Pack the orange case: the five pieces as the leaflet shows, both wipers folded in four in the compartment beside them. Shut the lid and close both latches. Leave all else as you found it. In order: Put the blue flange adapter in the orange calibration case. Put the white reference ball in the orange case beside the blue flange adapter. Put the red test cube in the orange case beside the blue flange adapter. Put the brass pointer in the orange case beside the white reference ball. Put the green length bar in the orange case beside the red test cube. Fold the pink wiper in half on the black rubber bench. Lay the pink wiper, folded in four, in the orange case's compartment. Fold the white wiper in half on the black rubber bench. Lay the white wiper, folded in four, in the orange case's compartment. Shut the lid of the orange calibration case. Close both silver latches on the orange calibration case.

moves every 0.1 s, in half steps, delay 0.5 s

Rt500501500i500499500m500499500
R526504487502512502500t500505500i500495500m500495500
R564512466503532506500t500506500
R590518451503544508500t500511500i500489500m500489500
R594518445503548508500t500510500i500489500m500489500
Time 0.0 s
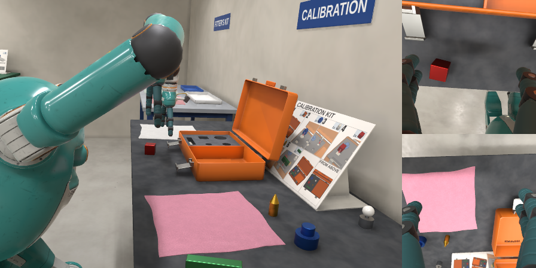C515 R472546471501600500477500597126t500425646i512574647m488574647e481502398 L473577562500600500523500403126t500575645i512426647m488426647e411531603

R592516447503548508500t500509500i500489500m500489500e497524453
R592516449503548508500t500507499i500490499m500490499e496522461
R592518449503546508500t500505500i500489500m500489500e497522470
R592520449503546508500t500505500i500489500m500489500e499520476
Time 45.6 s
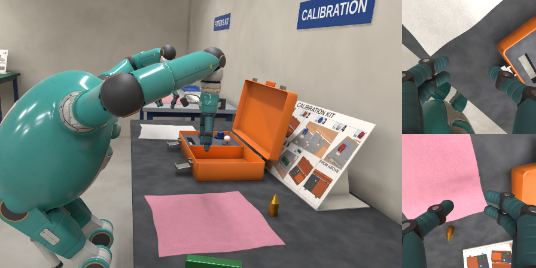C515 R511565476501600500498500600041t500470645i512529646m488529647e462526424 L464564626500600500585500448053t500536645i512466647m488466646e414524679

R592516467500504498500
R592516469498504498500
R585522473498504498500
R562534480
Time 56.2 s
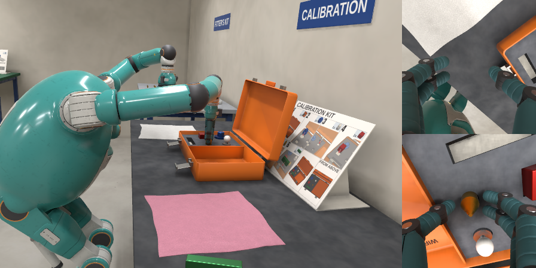C515 R516589581500600502506498600037t500472645i512527647m488526647e498536508 L464564626500600500585500448053t500536645i512466647m488466646e414524679

R500442442
R501464416500500498500t500499500
R498482401
R499494391e499492393
R499498389498502500500
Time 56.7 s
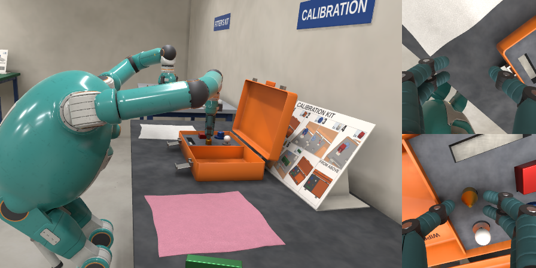C515 R516580580500600502506498600039t500471645i512528647m488528647e497530506 L464564626500600500585500448053t500536645i512466647m488466646e414524679

R499500389498502498500
R499500389
R500500387
R499500389498500498500e460496401
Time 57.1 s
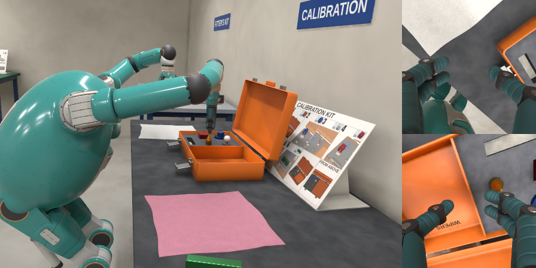C515 R515573564501600502506498600041t500470645i512528647m488529647e499528491 L464564626500600500585500448053t500536645i512466647m488466646e414524679

R499500389
R499500389498502498500
R499500389
R499500389
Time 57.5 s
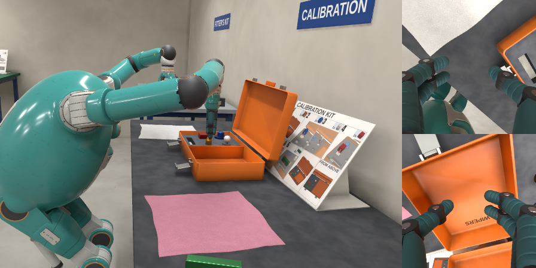C515 R515573539503600502507498600042t500470645i512528647m488529647e495528467 L464564626500600500585500448053t500536645i512466647m488466646e414524679

R499500389498500498500
R500500387
R499498389498502498500
R499500389500502498500
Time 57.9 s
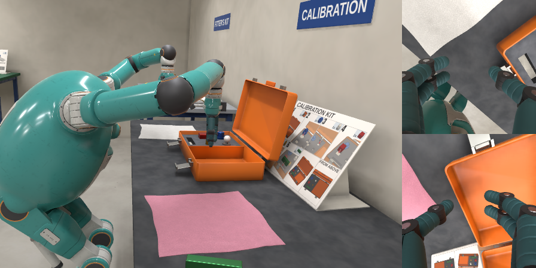C515 R515573514505600501508498600042t500470645i512528647m488529647e485528446 L464564626500600500585500448053t500536645i512466647m488466646e414524679

R499500389498502496500
R501500390
R502500388498500498500
R499500389500500498500
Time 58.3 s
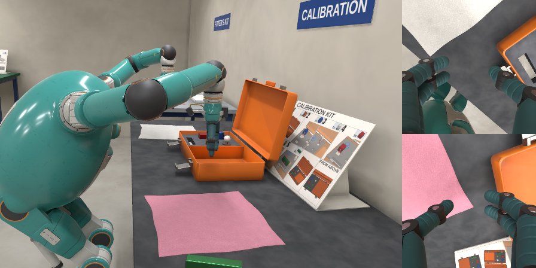C515 R514573487506600501508499600042t500470645i512528647m488529647e466528426 L464564626500600500585500448053t500536645i512466647m488466646e414524679

R500500387498502498500
R499500389498502496500e449500485
R499500389
R499500389498500498500
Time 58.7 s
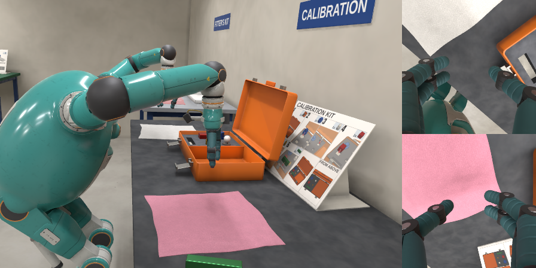C515 R514573465508600500509499600042t500470645i512528647m488529647e453527419 L464564626500600500585500448053t500536645i512466647m488466646e414524679

R500500387496500498500
R499500389
R499500389498502496500
R499502391
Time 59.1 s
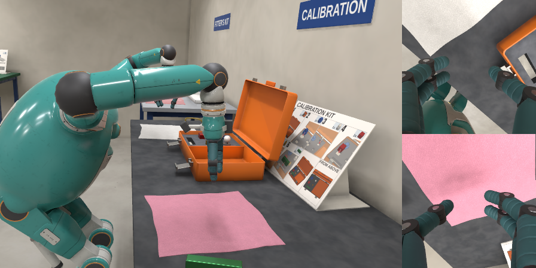C515 R514573438510599500510499599042t500470645i512528647m488529647e437526414 L464564626500600500585500448053t500536645i512466647m488466646e414524679

R499502395498502498500
R500508405
R499522428496500498500
R501532452
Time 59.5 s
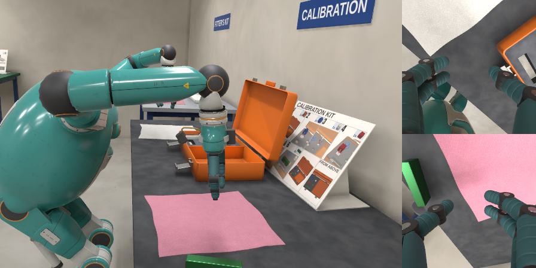C515 R513573416511599499510499600042t500470645i512528647m488529647e434526413 L464564626500600500585500448053t500536645i512466647m488466646e414524679

R500524476
R501508492
hold
hold
